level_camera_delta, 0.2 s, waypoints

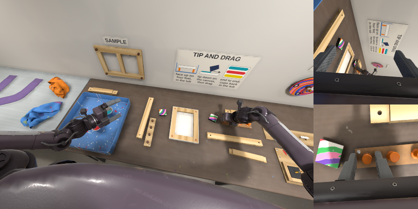R 455 733 384, 7 93 36, 98 0 -19, 34. L -207 563 364, 69 26 67, 19 -97 18, 110. Base. Camera 765, 0 82 57, 100 0 0

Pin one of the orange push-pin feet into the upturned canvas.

R500500499500500500466 L500500500 B500500500
